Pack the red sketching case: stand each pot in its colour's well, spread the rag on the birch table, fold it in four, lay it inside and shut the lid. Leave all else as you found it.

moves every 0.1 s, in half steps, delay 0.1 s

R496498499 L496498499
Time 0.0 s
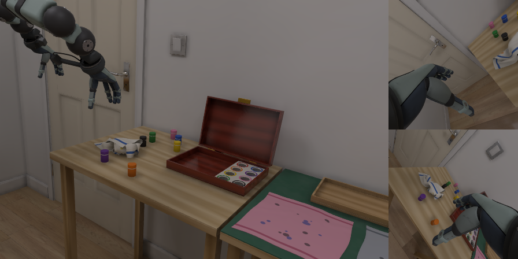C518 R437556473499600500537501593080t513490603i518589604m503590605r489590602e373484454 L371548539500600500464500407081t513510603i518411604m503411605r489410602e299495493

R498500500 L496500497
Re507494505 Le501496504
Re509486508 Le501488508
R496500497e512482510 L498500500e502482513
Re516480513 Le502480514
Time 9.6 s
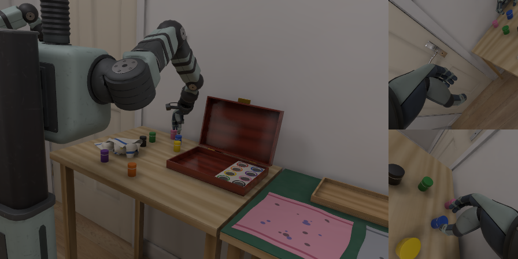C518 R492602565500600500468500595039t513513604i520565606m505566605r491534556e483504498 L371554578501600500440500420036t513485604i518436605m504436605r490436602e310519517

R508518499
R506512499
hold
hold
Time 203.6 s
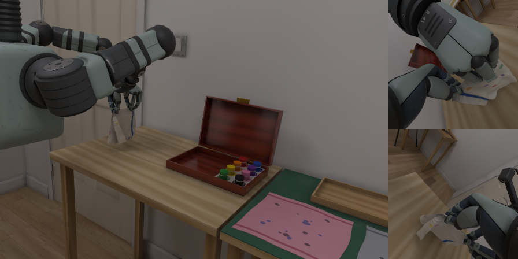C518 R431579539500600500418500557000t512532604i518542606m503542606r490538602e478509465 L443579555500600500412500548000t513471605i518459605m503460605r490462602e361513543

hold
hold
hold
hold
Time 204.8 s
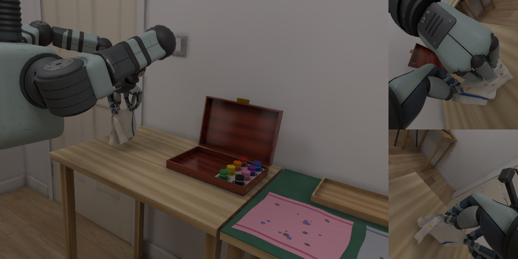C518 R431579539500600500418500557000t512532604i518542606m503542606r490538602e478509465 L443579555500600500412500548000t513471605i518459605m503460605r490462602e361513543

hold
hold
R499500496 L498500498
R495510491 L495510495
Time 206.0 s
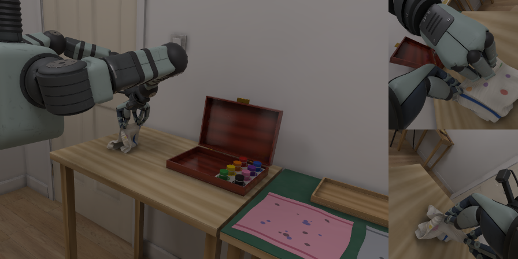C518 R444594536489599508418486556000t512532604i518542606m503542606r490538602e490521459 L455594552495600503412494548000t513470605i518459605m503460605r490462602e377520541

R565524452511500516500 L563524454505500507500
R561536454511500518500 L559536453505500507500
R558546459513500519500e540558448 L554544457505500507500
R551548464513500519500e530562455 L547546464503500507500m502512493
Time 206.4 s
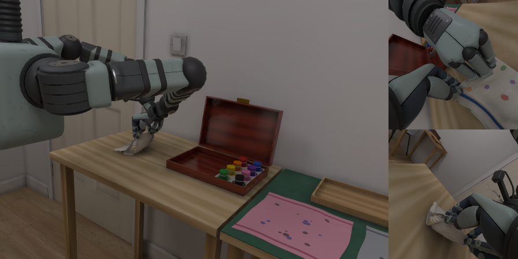C518 R456601527477596515421472555000t512532604i518542606m503542606r490538602e499527449 L467600544490599506413488548000t513470605i518459605m503460605r490462602e389523536

R544544467511500516500e521556463 L542544469503498505500
R535538472508500512500 L533538471504500503500
R528534479505500507500 L526532476504500503500
R521528483503500505500 L519526483
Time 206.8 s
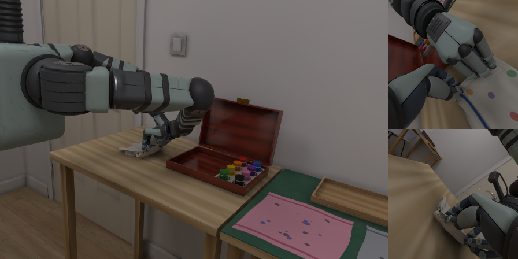C518 R466611520467591523425459552000t512532604i518543606m503542606r490538602e505540439 L477611537485599508413483547000t513471605i518459605m503460605r490462602e404531527

R514520488 L513520486
R507510493502500502500 L503510492500500500500
L498502498
hold
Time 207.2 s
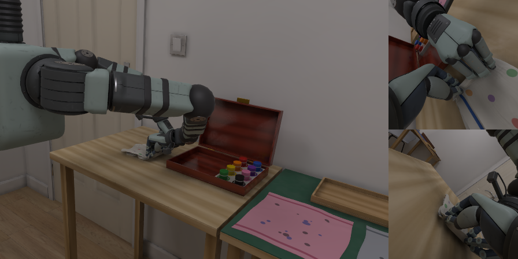C518 R469614519465590524425457551000t512532604i518543606m503542606r490538602e505542437 L480614536485598508413483547000t513470605i518459605m503461605r490462602e406533524

hold
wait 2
R496498501 L494496499
L492496501
R496498501
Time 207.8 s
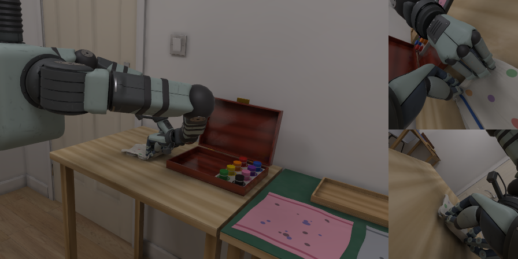C518 R469614519465590524425457551000t512532604i518543606m503542606r490538602e505542438 L479613536485598508413483547000t513470605i518459605m503461605r490462602e406533524

hold
hold
hold
Rt507538477i497478488m502489494r499503501 L498498498t505460476i496522487m501508494r500498500
R498498498t503517492i499497498m501504498r499511501 Lt502479491i499503498m500495499r499487501
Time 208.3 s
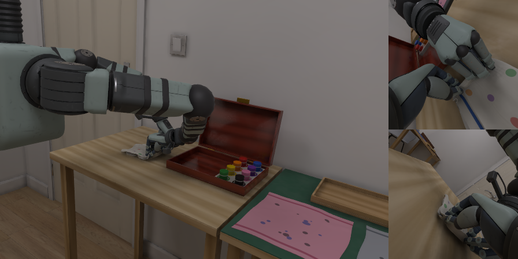C518 R468614519465590524425457551000t512532604i518543606m502542606r490539602e505542438 L479613536485599508413483547000t513470605i518459605m503460605r490461602e406533524

R501498496t501489500i500517500m500520500r498524501 L499498496t500506499i500483501m500480501r499479502
R503496496t501477500i500524499m500522500r500528500 L499496496t499517500i500477500m499476501r499474501
R503496496t501472501i500524499m501519500r501519499 L501496496t499523500i499479499m500479500r501484499
R503496494t500482500i500514499m501512499r502510499 L503494494t499515500i499487499m500489499r501492498
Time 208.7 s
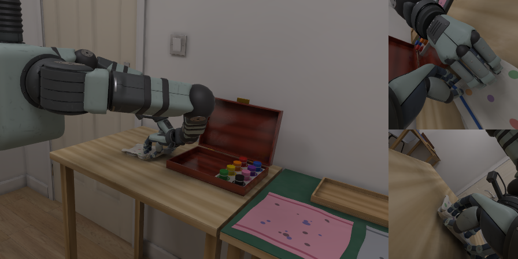C518 R469613519465590524425457551035t513516605i518564605m502563605r489566603e506542437 L480613535485599508413483547031t513482605i518439605m503437605r489436604e407533524

R503494494t500494500i500505500m501506500r501503499 L503494494m500497500
R503492496 L501494494t500501500i500499500
R503492496 L501492494
R503490496498500498500t500501500i500499500 L501488496t500499500
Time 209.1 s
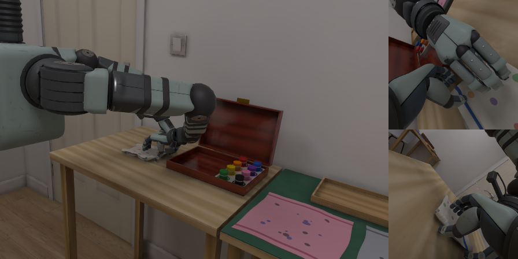C518 R470612518465590524426457551047t513509604i518569605m503569605r490569602e506541436 L481612534485598508413483547041t512488604i517434605m503434605r489434602e408533523

R501484496495500493500 L498476498499500496500
R498478498492500488500 L494464499495500491500
R496470501487500481500 L476450508492498488500
R495464503484500475500 L456442517492496486500e432476555
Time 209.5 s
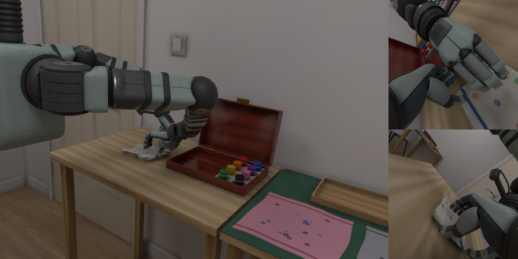C518 R471609517471593520423464553046t513510604i518569605m503569605r490569602e506537436 L481606534489599506413487547040t512487604i517434605m503434605r489434602e405530525

R497470506486500477500 L434450529496492489500
R499480504489500482500 L419466537497490495500
R502488502492500488500 L414474538498490498500
R502490502495500493500 L414476538498488498500
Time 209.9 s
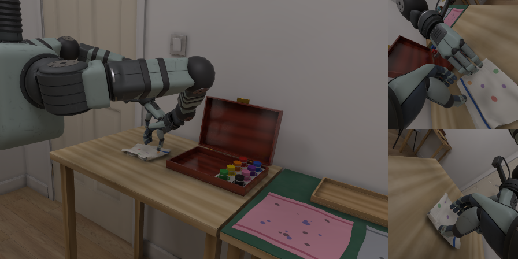C518 R472603518485598511419482556046t513510604i518569605m503569605r490569602e504525440 L467597541495600503409495542040t512487604i517434605m503434605r489434602e387524538

R502494502497500495500 L412476537498488498500
R501494504 L412476539498490498500e409492521
R499494504496500497500 L412474539498490498500e414498513
R501494504497500495500 L414476540498490498500
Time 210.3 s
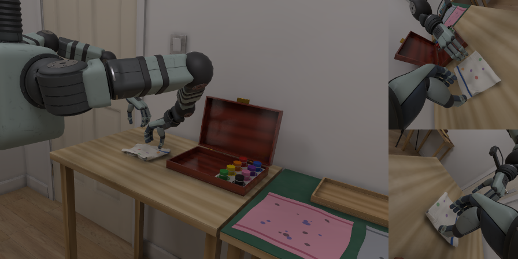C518 R472602519489599507418486556046t513510604i518569605m503569605r490569602e503523443 L445591551498600501406497533040t512487604i517434605m503434605r489434602e360520545

R501496504499500496500 L419476537498490498500
R501498504499500496500 L427480532498490498500
R503498505497500495500 L445484523
R503498505497500495500 L465488514500496500500
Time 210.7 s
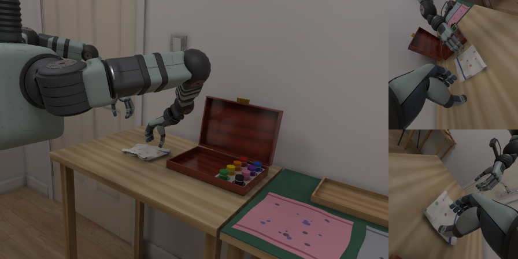C518 R473602521492599506418490556046t513510604i518569605m503569605r490569602e502522444 L431587557500600500404500526040t512487604i517434605m503434605r489434602e347519544

R505498505 L483494507
R503498505498500498500
R502498502498500498500
hold
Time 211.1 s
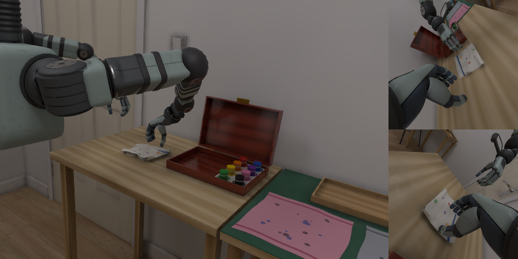C518 R474602522494600504418493556046t513510604i518569605m503569605r490569602e500521447 L427586559500600500403500525040t512487604i517434605m503434605r489434602e343519544

hold
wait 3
R501500494 L503498496
hold
hold
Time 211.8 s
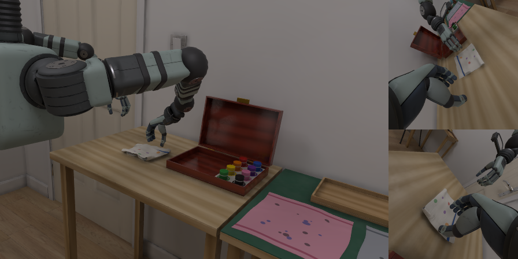C518 R474602522494600504418493556046t513510604i518569605m503569605r490569602e500521446 L428586559500600500403500525040t512487604i517434605m503434605r489434602e343519544

hold
R505510505498502498500
R512522514499504496500
R514540515499506496500
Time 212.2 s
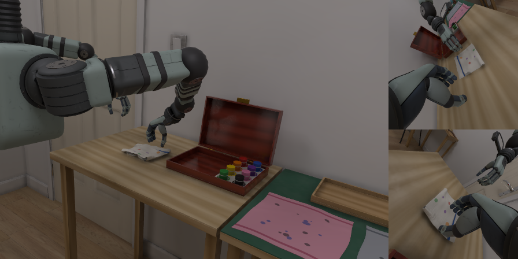C518 R475603523495600503418494557046t513510604i518569605m503569605r490569602e499522448 L428586559500600500403500525040t512487604i517434605m503434605r489434602e343519544

R512552512498504498500
R507544507498502500500
R500532500e496530511
R498522498e499526506
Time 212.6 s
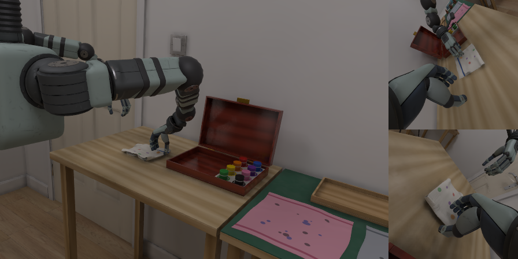C518 R477612526497600502420496559046t513510604i518569605m503569605r490569602e497527452 L428586559500600500403500525040t512487604i517434605m503434605r489434602e343519544

R498514498
R500506498
L500498498
hold
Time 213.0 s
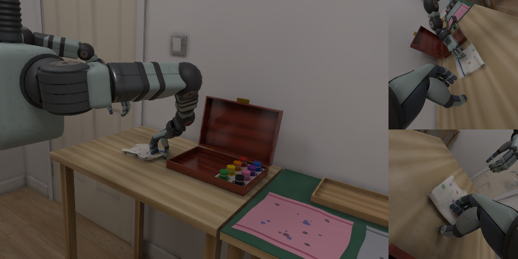C518 R477616526497600502420496559046t513510604i518568605m503569605r490569602e497531452 L428586559500600500403500525040t512487604i517434605m503434605r489434602e343519544

hold
R496502497t500504500i500496500m500496500r500497500
R494504499t500505500i500495500m500495500r500495500
R494502501t500505500i500495500m500495500r500495500
R496502501t500504500i500495500m500495500r500495500
R496502499t500504500i500495500m500495500r500495500
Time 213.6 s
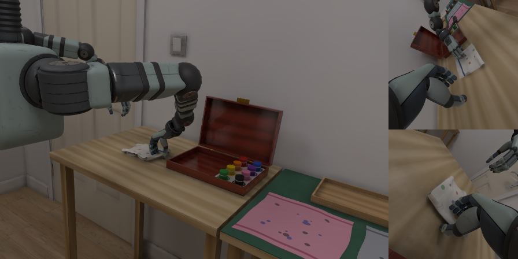C518 R476616526497600502420496559037t513515604i518564605m503564605r490564602e497531453 L428586559500600500403500525040t512487604i517434605m503434605r489434602e343519544

R496502499t500504500i500495500m500495500r500495500
R496502501t500504500i500495500m500495500r500495500
R496502501t500504500i500495500m500495500r500495500
R496502499t500504500i500495500m500495500r500495500
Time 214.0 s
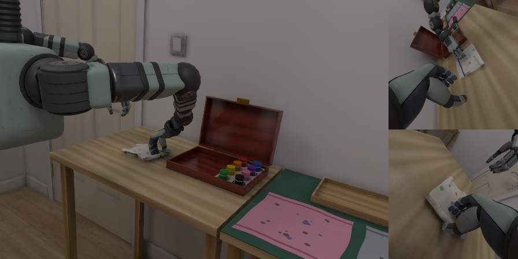C518 R475616527497600502420496559028t513518604i518559605m503559605r490559602e496531453 L428586559500600500403500525040t512487604i517434605m503434605r489434602e343519544

R494502499t500504500i500495500m500495500r500495500
R494502501t499504500i500495500m500495500r500495500
R496502501t499504500i500495500m500495500r500495500
R496502499t500505500i500495500m500495500r500495500
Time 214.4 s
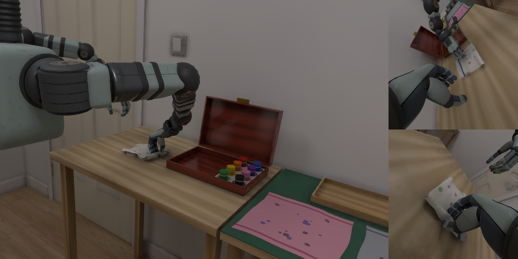C518 R474616528497600502420496559017t513523605i518553605m503553605r490552602e496531454 L428586559500600500403500525040t512487604i517434605m503434605r489434602e343519544

R494502499t500505500i500495500m500495500r500495500
R494502499t500506500i500494500m500495500r500495500
R496502499t500506500i500494500m500495500r500495500
R496502499t501507500i500493500m500495500r500495500
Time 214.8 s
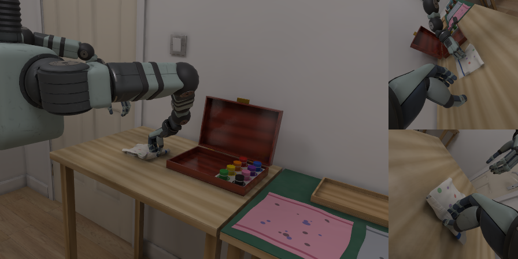C518 R473616529497600502420496560009t512526605i518548606m503548605r490546602e495531455 L428586559500600500403500525040t512487604i517434605m503434605r489434602e343519544

Rt501509499i500493499m500495500r500494500
Rt501509499i499493498m500495500r500494500
Rt501505499i499494498m500494500
Rt502513496i499494498m500497498
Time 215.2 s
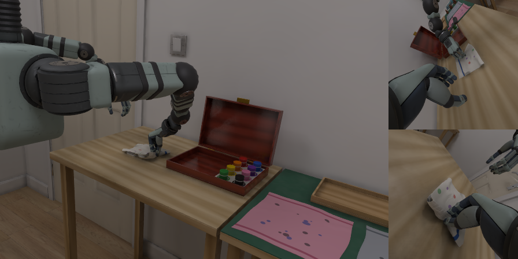C518 R473616529497600502420496560002t511529606i518543606m503544606r489540603e495531455 L428586559500600500403500525040t512487604i517434605m503434605r489434602e343519544

Rt504530487i498485493m501492495
Rt507543475i497477487m501488492
Rt509545470i497475485m501486492
Rm501486492
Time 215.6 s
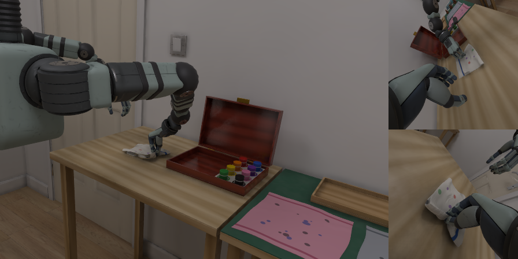C518 R473616529497600502420496560000t511531605i518541605m504543606r490538602e495531455 L428586559500600500403500525040t512487604i517434605m503434605r489434602e343519544

R499504496
hold
Rt509543471
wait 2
R498490498500506500500
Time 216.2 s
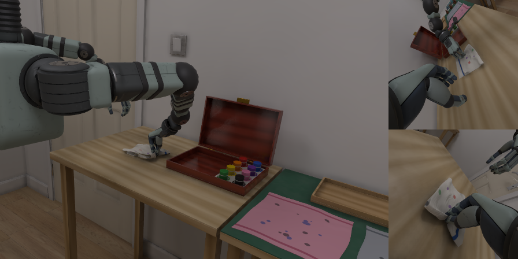C518 R473616529497600502420496560000t510533605i518541605m503543606r490538602e495531455 L428586559500600500403500525040t512487604i517434605m503434605r489434602e343519544

R498474498500512500500
R501452496500518498500
R499432496500524498500
R499414496498530500500
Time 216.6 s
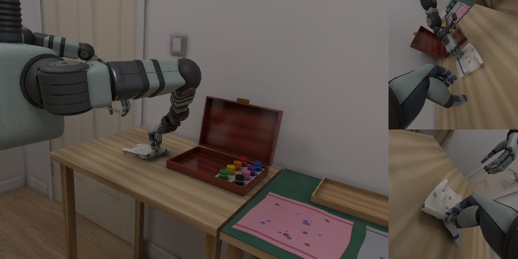C518 R473609529498600502427497568000t510534605i518541605m503543606r490538602e498524451 L428586559500600500403500525040t512487604i517434605m503434605r489434602e343519544

R501406496498534500500e511452470
R503406496500536500500
R507412495498536500500
R514420492498536500500
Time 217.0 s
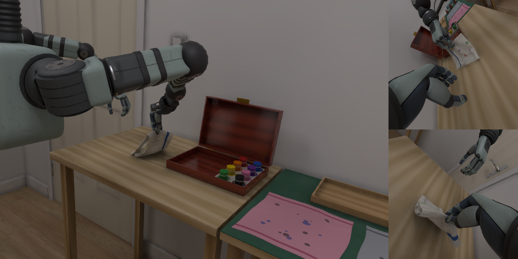C518 R473589528498600502447498585000t510534604i518541605m503543606r490538603e500513443 L428586559500600500403500525040t512487604i517434605m503434605r489434602e343519544

R524428490500536498500
R541434487500536498500
R558440482498536500500
R577454479498536500500
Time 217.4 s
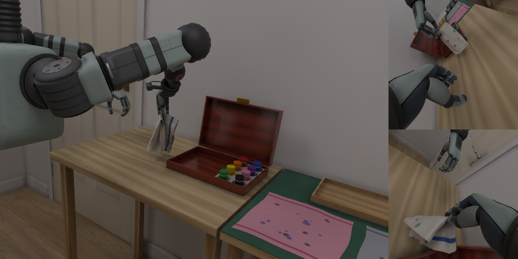C518 R479575527500600501469499595000t510534604i518541605m503543606r490538602e500506438 L428586559500600500403500525040t512487604i517434605m503434605r489434602e343519544

R591470477498536500500e511496471
R591484481498536500500
R583492488500534500500
R570498494500534498500
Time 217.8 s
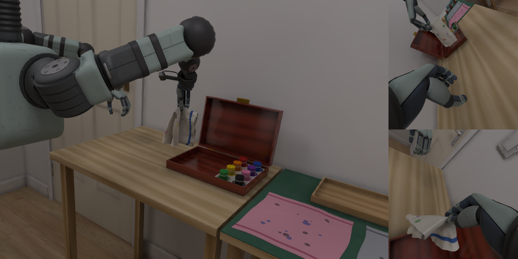C518 R497568523500600500496500600000t510534604i518541605m503543606r490538602e502503431 L428586559500600500403500525040t512487604i517434605m503434605r489434602e343518544

R558500496500536498500
R553500497500536500500
R555504497500536500500
R557506498500536498500
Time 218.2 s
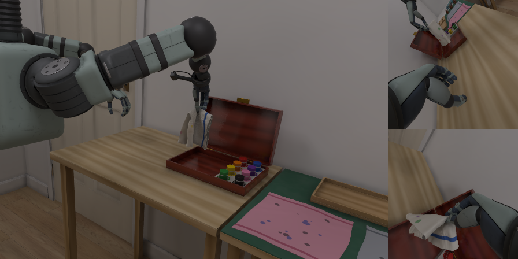C518 R512568522500600500523500597000t510534604i518541605m503543606r490538602e502504431 L428586559500600500403500525040t512487604i517434605m503434605r489434602e343518544

R559506500500534498500
R553506499500532500500
R545506498500526500500
R533504500502518500500
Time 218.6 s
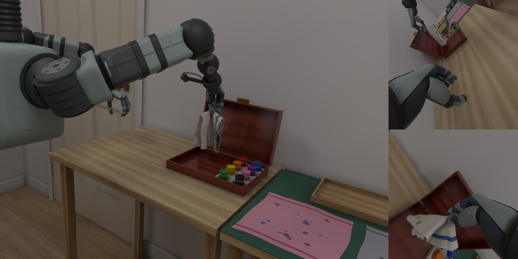C518 R526570522500600499550501587000t511534604i518542605m503543606r490538602e501505435 L428586559500600500403500525040t512487604i517434605m503434605r489434602e343518544

R520502499502512498500
R509500497500508498500
hold
hold
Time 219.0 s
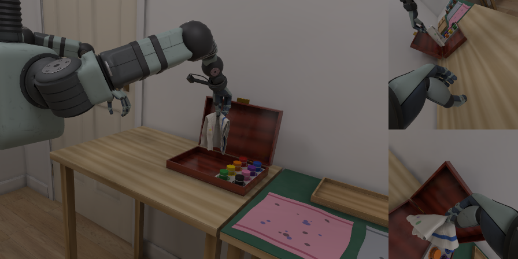C518 R530570522500600500557500582000t511534604i518542605m503543606r490538602e501506437 L428586559500600500403500525040t512487604i517434605m503434605r489434602e343518544

hold
hold
hold
hold
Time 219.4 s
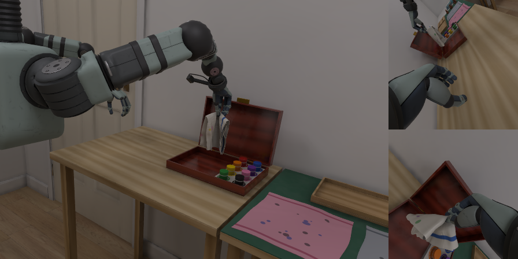C518 R530570522501600500557500582000t511534604i518542605m503543606r490538602e501506437 L428586559500600500403500525040t512487604i517434605m503434605r489434602e343518544

hold
hold
hold
hold
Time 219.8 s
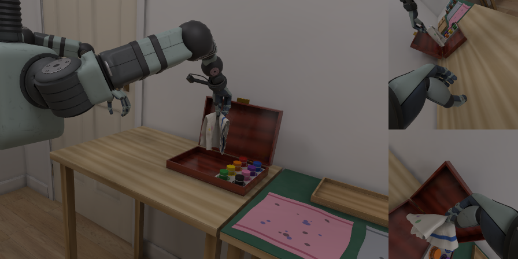C518 R530570522501600500557500582000t511534604i518542605m503543606r490538602e501506437 L428586559500600500403500525040t512487604i517434605m503434605r489434602e343518544

hold
hold
hold
hold
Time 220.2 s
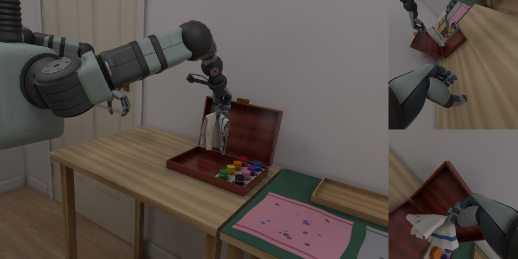C518 R530570522501600500557500582000t511534604i518542605m503543606r490538602e501506437 L428586559500600500403500525040t512487604i517434605m503434605r489434602e343518544

hold
hold
hold
R498514500502500500500
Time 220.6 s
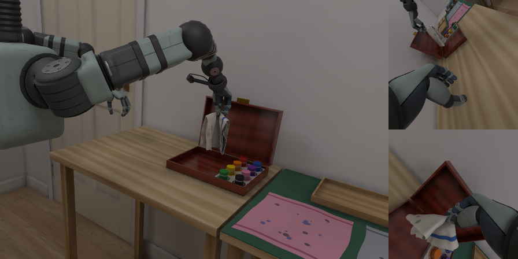C518 R530570522501600500557500582000t511534604i518542605m503543606r490538602e501506437 L428586559500600500403500525040t512487604i517434605m503434605r489434602e343518544

R496532499e508524503
R492554497502500498500e512534500
R489568496507500495500e517542495
R483574481514500492500
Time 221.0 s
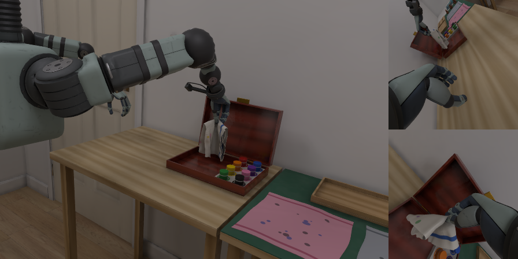C518 R529579522501600502557498582000t511534604i518542605m503543606r490538602e502510436 L428586559500600500403500525040t512487604i517434605m503434605r489434602e343519544

R472572463519498487500
R466568449523500486500
R463564445523500486500
R463560447523500486500
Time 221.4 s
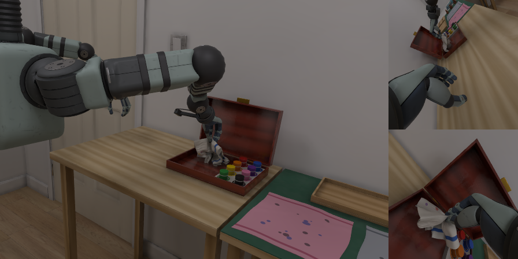C518 R523595515511598516556481581000t511534604i518542605m503543606r490538602e508518426 L428586559500600500403500525040t512487604i517434605m503434605r489434602e343519544

R464558451521500485500
R471550458516500489500
R476540463511500494500
R481530470507500497500
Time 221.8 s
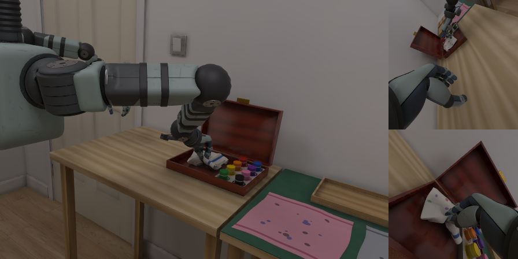C518 R516608504520593529553465577000t511534604i518542605m503543606r490538602e512529415 L428586559500600500403500525040t512487604i517434605m503434605r489434602e343519544

R485520479505500497500
R492510490
hold
hold
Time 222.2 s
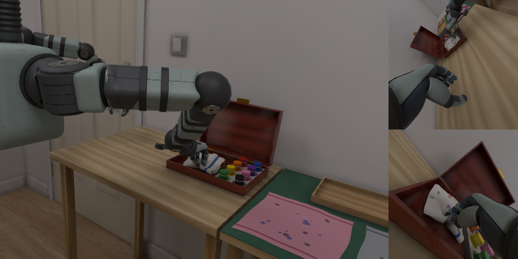C518 R514611501522593531553462576000t511534604i518541605m503543606r490538602e512531414 L428586559500600500403500525040t512487604i517434605m503434605r489434602e343519544

hold
R498498498
hold
R500490500498500502500e501498494
R501478504495500503500
R505460507493500507500
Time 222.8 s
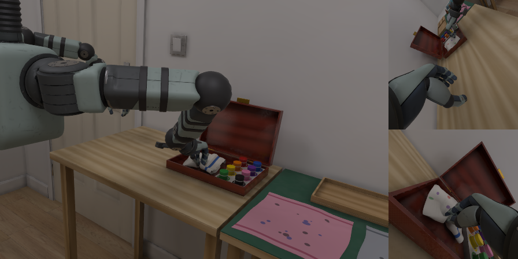C518 R514610502521593530553464577000t511534604i518541605m503543606r490538602e512531414 L428586559500600500403500525040t512487604i517434605m503434605r489434602e343519544

R507440509488500508500
R507420509482500511500
R507406507477500514500
R504398499477502514500
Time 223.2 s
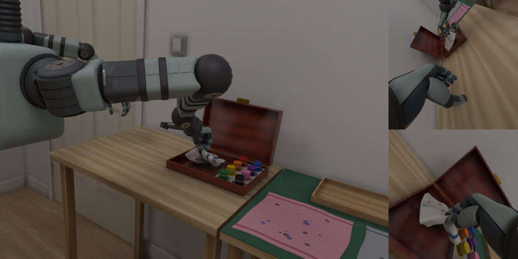C518 R515596504513597520554476580000t511534604i518542605m503543606r490538602e511522414 L428586559500600500403500525040t512487604i517434605m503434605r489434602e343519544

R494398487480502513500
R481408470482500511500e485450491
R468426450484500509500
R457452432486500508500
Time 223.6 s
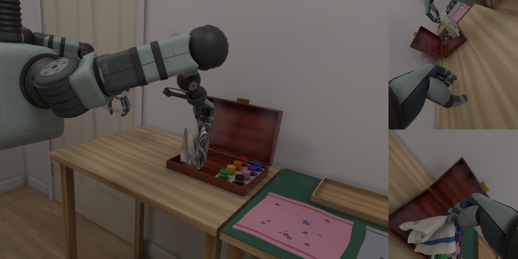C518 R511573498502600505556495582000t511534604i518542605m503543606r490538602e507506411 L428586559500600500403500525040t512487604i517434605m503434605r489434602e343518544

R449480420491500505500
R455512431
R471542456498500502500
R485550479
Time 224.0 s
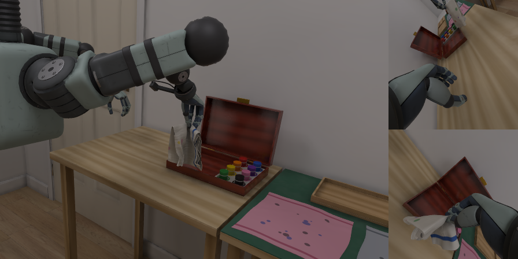C518 R502575484500600501556499583000t511535604i518542605m503543606r490538602e507506403 L428586558500600500403500525040t512487604i517434605m503434605r489434602e343519544

R495542493
R501530504498500500500
R506526511
R512528522498500502500
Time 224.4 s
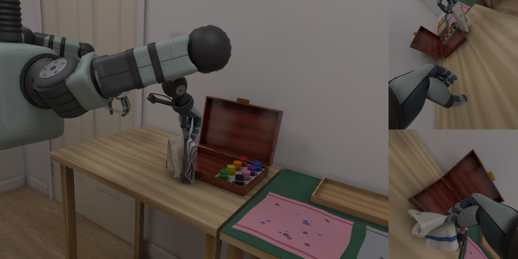C518 R502582484500600500556500583000t511535604i518542605m503543606r490538602e508508404 L428586559500600500403500525040t512487604i517434605m503434605r489434602e343519544

R522536534495500505500
R529542544493500505500
R534546551493500505500e502522557
R533544553493500505500e500526561
